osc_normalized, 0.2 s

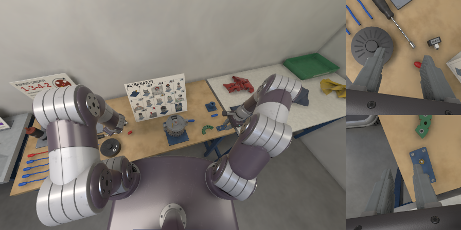R 398 -357 119, 1 18 -98, 99 10 3, 29. L 333 343 222, 28 48 -83, 86 -51 -1, 52. Base. Head 0 58. Camera 11 -1 878, 53 0 -85, 0 -100 0

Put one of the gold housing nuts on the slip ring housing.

[0.069, -0.028, -0.109, -0.114, -0.026, 0.453, 0.37, 0.000, 0.000, 0.000, 0.000, 0.000, 0.000, -0.11, 0.000, 0.000, 0.000, 0.000, 0.000]
